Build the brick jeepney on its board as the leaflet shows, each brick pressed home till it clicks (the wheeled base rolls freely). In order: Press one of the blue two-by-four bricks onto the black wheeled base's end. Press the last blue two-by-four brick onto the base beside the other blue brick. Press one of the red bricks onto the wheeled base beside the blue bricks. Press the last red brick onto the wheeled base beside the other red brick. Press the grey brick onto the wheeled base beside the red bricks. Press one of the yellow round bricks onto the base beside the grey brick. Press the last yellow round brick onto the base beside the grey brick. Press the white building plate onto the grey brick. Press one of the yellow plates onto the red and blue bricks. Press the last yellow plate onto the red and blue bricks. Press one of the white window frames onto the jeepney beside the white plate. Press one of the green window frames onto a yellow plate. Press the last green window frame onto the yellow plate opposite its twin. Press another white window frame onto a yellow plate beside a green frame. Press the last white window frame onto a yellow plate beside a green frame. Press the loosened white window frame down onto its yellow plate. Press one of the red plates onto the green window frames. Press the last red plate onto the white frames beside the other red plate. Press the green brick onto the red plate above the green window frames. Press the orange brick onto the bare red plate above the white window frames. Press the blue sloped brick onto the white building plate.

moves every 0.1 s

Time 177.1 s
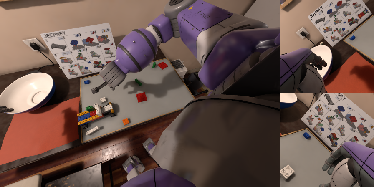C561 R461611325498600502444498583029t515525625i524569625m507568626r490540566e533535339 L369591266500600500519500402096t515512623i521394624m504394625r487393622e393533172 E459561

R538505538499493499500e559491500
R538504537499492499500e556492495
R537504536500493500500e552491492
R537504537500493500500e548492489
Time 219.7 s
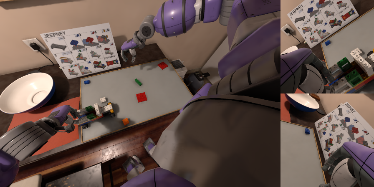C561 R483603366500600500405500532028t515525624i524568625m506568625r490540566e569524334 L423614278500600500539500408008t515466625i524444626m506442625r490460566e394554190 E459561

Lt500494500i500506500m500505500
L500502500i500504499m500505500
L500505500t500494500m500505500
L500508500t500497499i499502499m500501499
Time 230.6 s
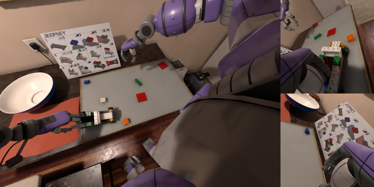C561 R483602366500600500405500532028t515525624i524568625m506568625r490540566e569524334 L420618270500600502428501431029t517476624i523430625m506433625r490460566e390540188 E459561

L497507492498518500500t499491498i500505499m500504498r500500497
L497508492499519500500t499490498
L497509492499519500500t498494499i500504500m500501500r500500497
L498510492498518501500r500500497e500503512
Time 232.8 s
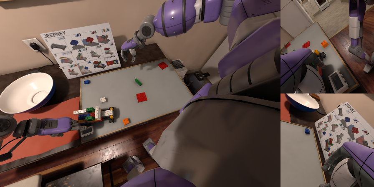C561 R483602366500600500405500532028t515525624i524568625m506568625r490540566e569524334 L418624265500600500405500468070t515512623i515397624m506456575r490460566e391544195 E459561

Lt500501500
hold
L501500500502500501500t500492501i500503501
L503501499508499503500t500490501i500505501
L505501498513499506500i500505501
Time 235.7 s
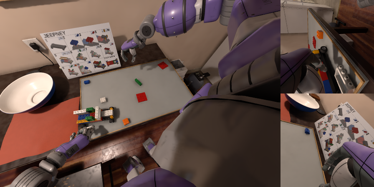C561 R483602366500600500405500532028t515525624i524568625m506568625r490540566e570524334 L426632266467563571408494462054t515500624i515407627m506456574r490460566e402556167 E459561

L500516501t500489501i500501500m500500498r500500498
L500515500t500483500i500509501m500500497r500500497
L500512500t500484500i500511502m500500497r500500497
L500509500i500507501m500500497r500500497
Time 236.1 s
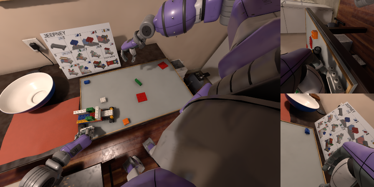C561 R483602366500600500405500532028t515525624i524568625m506568625r490540566e570524334 L426638266467562571408494462038t513489625i515415628m506456572r490460564e402559169 E459561

L500508500t502513499i500490497m500500502r500500502
Lt504515499i500489496m500500502r500500503
Lt505515499i501488495
L500500500t501498501i501494499m500500501
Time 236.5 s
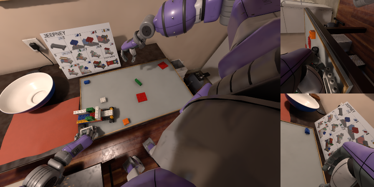C561 R483602366500600500405500532028t515525624i524568625m506568625r490540566e570524334 L426640266467563571408494462056t516502624i515405625m506456573r490460566e402560170 E459561

Lt500485501i501506502m500500498r500500497
Lt499496500i500507500m500500501r500500501
Lt499499499i499502499m500500502r500500501
Lt499500499i499498498
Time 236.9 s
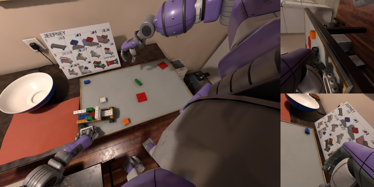C561 R483602366500600500405500532028t515525624i524568625m506568625r490540566e570524334 L426640266467563571408494462048t515495625i515409626m506457573r490460566e402560170 E459561

Lt500497500i500503500
Lt500495500
Lt500495500i500506500
Li500504500
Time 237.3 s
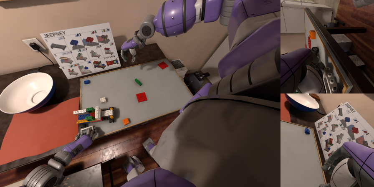C561 R483602366500600500405500532028t515525624i524568625m506568625r490540566e570524334 L426640266467563571408494462041t515491624i515412626m506456574r490460566e402560170 E459561

Lt500496500i500504500
Lt500497500
Lt501491500i501510500m500500497r500500498
Lt501484498i501516499r500500497
Lt501483498i501517499m500500497r500500497
L500499500t501482498i501518499m500500497r500500497
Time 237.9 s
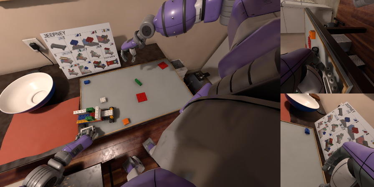C561 R483602366500600500405500532028t515525624i524568625m506568625r490540566e570524334 L426640266467563571408494462037t515488624i515415625m506456572r490460563e402560170 E459561

L500495500m500500497r500500497
L500489500m500500497r500500497
L500483500m500500497r500500497
L500480500
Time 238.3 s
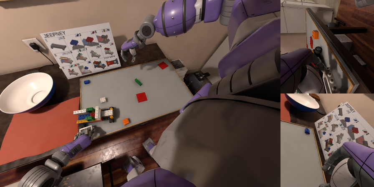C561 R483602366500600500405500532028t515525624i524568625m506568625r490540566e570524334 L426636266467563571408494462038t515488624i515415626m506456568r490460560e402557168 E459561

L500487500m500500497r500499497
hold
Lm500500497
Lm500499498r500499499
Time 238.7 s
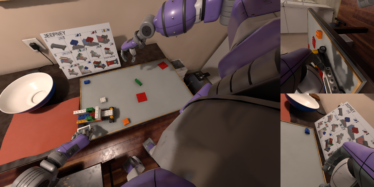C561 R483602366500600500405500532028t515525624i524568625m506568625r490540566e570524334 L426632266467563571408494462038t515488624i515415626m506456564r490459557e402556167 E459561

L500497500
L500484500
L501469500
L502458502499499500500
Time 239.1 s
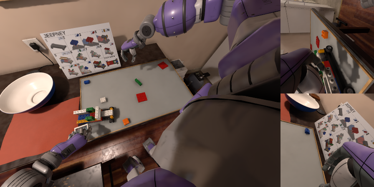C561 R483602366500600500405500532028t515525624i524568625m506568625r490540566e570524334 L427621266467563570408494462038t515488624i515415626m506455563r490458556e401550164 E459561

L505451505496498498500
L510453510492497496500
L515459515488495494500
L518470517486494493500
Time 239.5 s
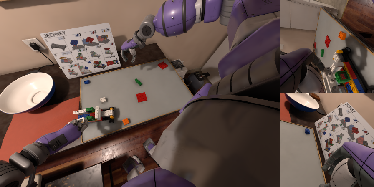C561 R483602366500600500405500532028t515525624i524568625m506568625r490540566e570524334 L431605270468574559410494458038t515488624i515415626m506455563r490458556e399547165 E459561

L519479518485493492500
L519487518485493491500
L519491518485494491500
L518494518486494491500
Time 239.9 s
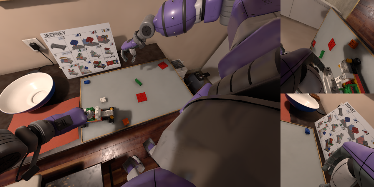C561 R483602366500600500405500532028t515525624i524568625m506568625r490540566e570524334 L440600277473588539413496450038t515488624i515415626m506455563r490458556e396554181 E459561

L518496518486494491500
L518498519486494491500
L518500519486493490500
L518502518487493490500
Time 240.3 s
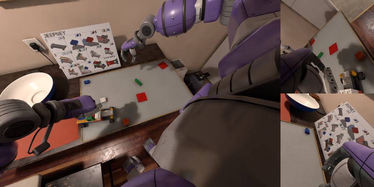C561 R483602366500600500405500532028t515525624i524568625m506568625r490540566e570524334 L448600284484597517418497443038t515488624i515415626m506455563r490458556e396559199 E459561

L518503518487494489500
L518504518487494489500
L518504518487493489500
L518506517488493489500
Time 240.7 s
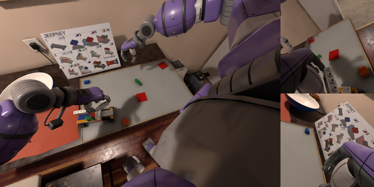C561 R483602366500600500405500532028t515525624i524568625m506568625r490540566e570524334 L456602291500600497423498436038t515488624i515415626m506455563r490458556e400563214 E459561

L517507517489494488500
L517509517489494488500
L517510518489494488500
L517513517489494488500
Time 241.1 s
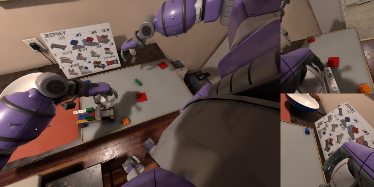C561 R483602366500600500405500532028t515525624i524568625m506568625r490540566e570524334 L464606298518596481429499430038t515488624i515415626m506455563r490458556e405567224 E459561

L517515517489493488500
L517519517490493487500
L517523517490493486500
L516530516491494487500
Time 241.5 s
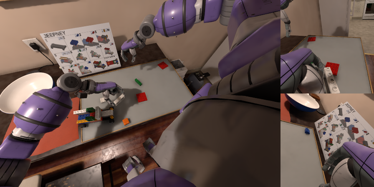C561 R483602366500600500405500532028t515525624i524568625m506568625r490540566e570524334 L472614304539587469436501423038t515488624i515415626m506455563r490458556e414573231 E459561

L516537515491494488500
L512540511493495491500
L508538508496497494500
L504532504499498497500
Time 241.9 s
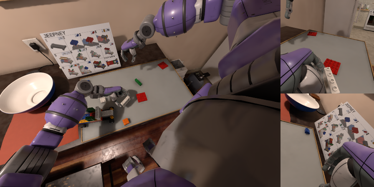C561 R483602366500600500405500532028t515525624i524568625m506568625r490540566e570524334 L477630309551578463441501420038t515488624i515415626m506455563r490458556e425580236 E459561

L502523502500499499500
L500513500
hold
L500500500
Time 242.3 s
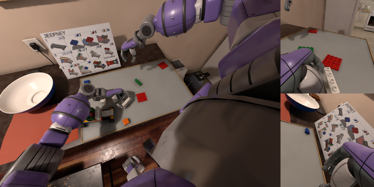C561 R483602366500600500405500532028t515525624i524568625m506568625r490540566e570524334 L477635309552577464441502419038t515488624i515415626m506455563r490458556e428582237 E459561

hold
hold
L500501500
L500505500499500500500
L500509500
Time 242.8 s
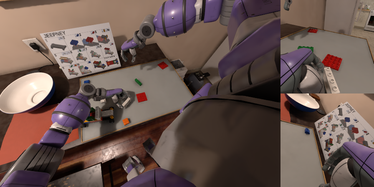C561 R483602366500600500405500532028t515525624i524568625m506568625r490540566e570524334 L477636309552577464441501419038t515488624i515415626m506455563r490458556e429582238 E459561

L500508500499500500500t500482498i502518498r500499500
L500505500
hold
L500501500
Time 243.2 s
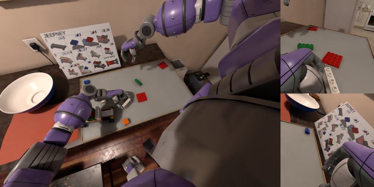C561 R483602366500600500405500532028t515525624i524568625m506568625r490540566e570524334 L477638309552577463441500419038t515488624i516416625m506455563r490457556e430582238 E459561

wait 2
Lt500486498i500513499
Lt500495500i500504500
Lt500501500i500499500
Lt500501500
Lt500502500i501499500
Lt500502500i500498500
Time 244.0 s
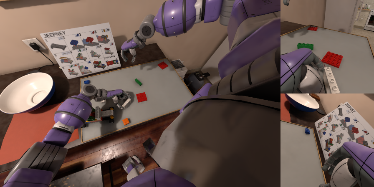C561 R483602366500600500405500532028t515525624i524568625m506568625r490540566e570524334 L477638309552577463441500419042t515491624i516413625m506455563r490457556e430582238 E459561

Lt500507500i500495500m500500502r500501501
Lt500508500i500493500m500501506r500501505
Li499496500m500502507r500503506
Lm500501507r500502507
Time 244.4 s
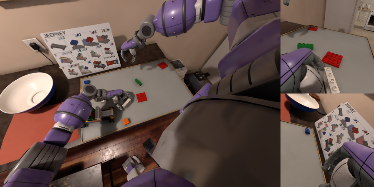C561 R483602366500600500405500532028t515525624i524568625m506568625r490540566e570524334 L477638309552577463441501419052t515498624i515407625m506457570r490459561e430582238 E459561

Lm500500505r500501505
hold
Lr500500502
Lm500500501
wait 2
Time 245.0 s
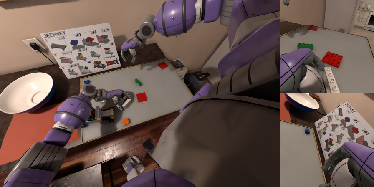C561 R483602366500600500405500532028t515525624i524568625m506568625r490540566e570524334 L477638309552577463441501419052t515499624i515407625m506457574r490460566e430582238 E459561

L500494500
L500488500
L500482500
L500479500e489492498
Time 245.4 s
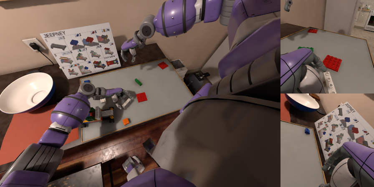C561 R483602366500600500405500532028t515525624i524568625m506568625r490540566e570524334 L478633309552577463441501419052t515499624i515407625m506457574r490460566e428582237 E459561

L500477500
L499480500
L500488500
hold
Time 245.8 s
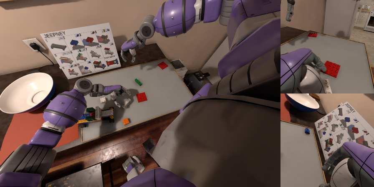C561 R483603366500600500405500532028t515525624i524568625m506568625r490540566e569524334 L477626309552577463441501419052t515499624i515407625m506457574r490460566e424579237 E459561

L500499500
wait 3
Lm500500501
Lt500503500i502496500m499499512
Lt500508500i505492500m498485535
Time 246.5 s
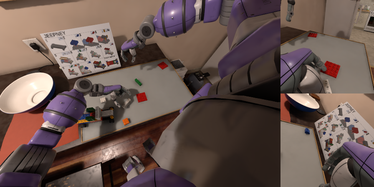C561 R483602366500600500405500532028t515525624i524568625m506568625r490540566e569524334 L477626309552577463441501419055t515501625i516404626m506457582r490460566e424579237 E459561

Lt500511499i506489499m499463546
Lt500510499i507492499m501443536
Lm502454516
Lm502472502
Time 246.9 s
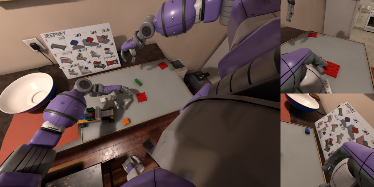C561 R483602366500600500405500532028t515525624i524568625m506568625r490540566e569524334 L477626309552577463441501419096t515512623i524394624m506400627r490460566e424579237 E459561

hold
Lm500496499
L500500500501496501500t500490501i500505501m500506499
L500498499502489504500t500485501i500511501m500512500
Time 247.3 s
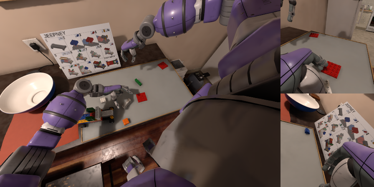C561 R483602366500600500405500532028t515525624i524568625m506568625r490540566e569524334 L477626309552578466445500417093t515506624i524398625m506398625r490460566e424580236 E459561

L500497498503484507500t500486501i500512501m500512500
L500496497504482507500t500488500i500511500m500512500
L501497497504482507500t500487500i500511500m500512500
L501497498503483507500t500487500i500510500m500512500
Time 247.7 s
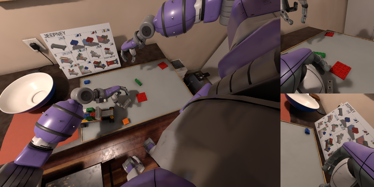C561 R483602366500600500405500532028t515525624i524568625m506568625r490540566e569524334 L477625309550585483468500405060t515489624i524414626m506414625r490460566e418581226 E459561

L502497499502483507500t500488500i500511500m500512500
L502497499502482508500t500490500i500511500m500512500
L502496498501482508500t500491500i500512500m500512500
L501497498501483508500t500498499i500503499m500502499
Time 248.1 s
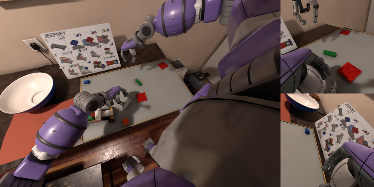C561 R483602366500600500405500532028t515525624i524568625m506568625r490540566e569524334 L478623308543590497493500400033t515477625i524428626m506429625r490460566e419584220 E459561

L501497499500483508500t501483496i499510498m499509497r500500498
L502497500500482508500t500498500i500504500m500502500r499500500
L502498500499482508500t501490498i499507499m500506499r500500499
L502498500499483508500t500506502i500499501m500499502r500500501
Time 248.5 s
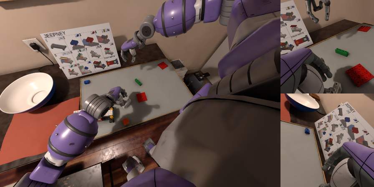C561 R483602366500600500405500532028t515525624i524568625m506568625r490540566e569524334 L478623309532595506519500402019t516468623i523434625m506434624r490460565e425589219 E459561

L502498500498483508500
L502498500498482508500m500498501
L502499500497483508500
L503499499496482508500e522505516
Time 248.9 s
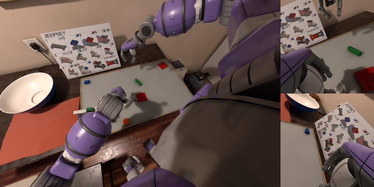C561 R483602366500600500405500532028t515525624i524568625m506568625r490540566e569524334 L478622309520598509543500410027t515474625i523432626m506432625r490460566e435593222 E459561

L502500500495483508500
L502500501495483508500
L502500500495483507500
L502501500495482507500
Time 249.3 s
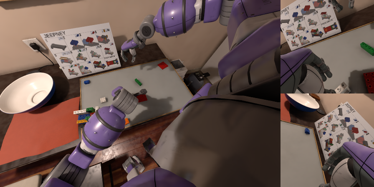C561 R483602366500600500405500532028t515525624i524568625m506568625r490540566e569524334 L478622308507600506565500424027t515474625i523432626m506432625r490460566e444595229 E459561

L502503501495483506500e521497519
L502507501494484505500e515493521
L501507501495488504500e508493516
hold
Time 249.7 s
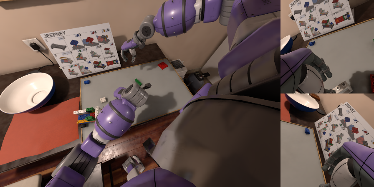C561 R483602366500600500405500532028t515525624i524568625m506568625r490540566e569524334 L479624309500600500579500439027t515474625i523432626m506432625r490460566e451593236 E459561

hold
L500500500500500500500
hold
L500500500
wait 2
L500510499e495499500
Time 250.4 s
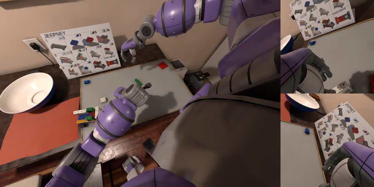C561 R483602366500600500405500532028t515525624i524568625m506568625r490540566e569524334 L479624309500600500579500439027t515474625i523432626m506432625r490460566e451592237 E459561

L500520499e491498500
L499520499e492498501
L500514500e494498501
L500511500e496498502
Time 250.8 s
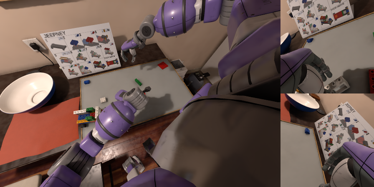C561 R483602366500600500405500532028t515525624i524568625m506568625r490540566e570524334 L479631308500600500579500439027t515474625i523432626m506432625r490460566e448592237 E459561

L500508500e496498502
Le497498501
hold
hold
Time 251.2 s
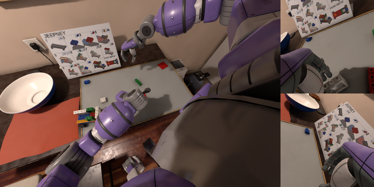C561 R483602366500600500405500532028t515525624i524568625m506568625r490540566e569524334 L479633308500600500579500439027t515474625i523432626m506432625r490460566e447591238 E459561

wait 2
Lt500496500i500503500m500503500
Lt500494500i500506500m500505500
Lt500494500m500505500
Lt500495500i500506500m500505500
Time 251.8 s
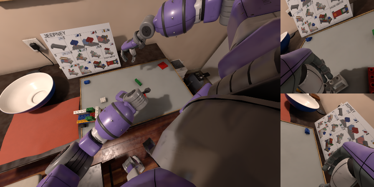C561 R483602366500600500405500532028t515525624i524568625m506568625r490540566e569524334 L479633308500600500579500439016t515468625i523438626m506437625r490460566e447591237 E459561

Lt500495500i500506500m500505500
Lt500495500i500506500m500505500
Lt500498499i500502499m500501499
Lt500492497i499504498m500502498r500500499
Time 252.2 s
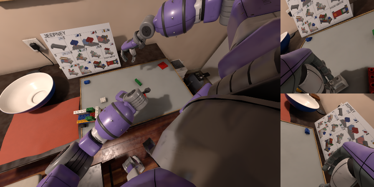C561 R483602366500600500405500532028t515525624i524568625m506568625r490540566e569524334 L479633308500600500579500439013t515468625i524440626m506440625r490460566e447591237 E459561

Lt501485495i499507497m500505497r500500497
Lt502481493i499509497m500508497
L500499500t502482494r500500497
L500494500i498509497m499508497r500500497
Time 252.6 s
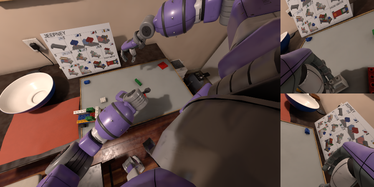C561 R483602366500600500405500532028t515525624i524568625m506568625r490540566e569524334 L479633308500600500579500439011t515466624i524441626m507440625r490460562e447591237 E459561

L500488500e494494507
L500483500r500500497e490489512
L499480500e489487513
L500487500r500499497e494492509
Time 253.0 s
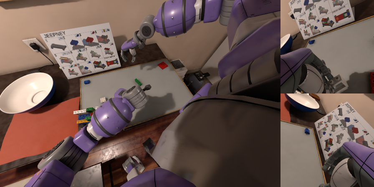C561 R483602366500600500405500532028t515525624i524568625m506568625r490540566e569524334 L479626308500600500579500439011t515466624i524440626m506440625r490460559e444587241 E459561

L500495500
hold
Li499510497r500499498
L500498500
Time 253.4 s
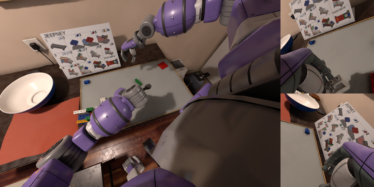C561 R483602366500600500405500532028t515525624i524568625m506568625r490540566e570524334 L479625308500600500579500439011t515466624i524441626m506440625r490458556e443586242 E459561

L500484500e493490509
L498469499e484478518
L489460495500504500500e473474515
L478459489500508500500e460469507
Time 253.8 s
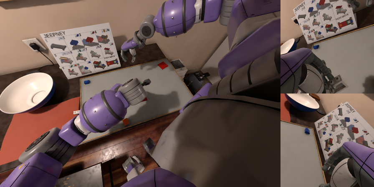C561 R483602366500600500405500532028t515525624i524568625m506568625r490540566e569524334 L476612306500600500577500436011t515466624i524441626m506440625r490458556e437579247 E459561

L466466482500512500500e448471491
L457477477499515500500e445477472
L452486474499517500500e444481457
L451490474500518500500e447479447
